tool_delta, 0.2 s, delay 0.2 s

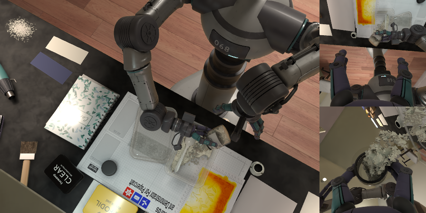R 143 835 210, 93 2 -38, 21 80 56, 44, tips 0 -30 96, 8 24 97, -8 26 97. L 160 647 202, 0 100 0, -86 0 51, 83, tips 0 50 96, 8 -49 97, -8 -49 97. Camera 1718, 0 94 34, 100 0 0

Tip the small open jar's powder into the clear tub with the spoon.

R500488496518491529485t500520496i500485497m500483497 L500500500
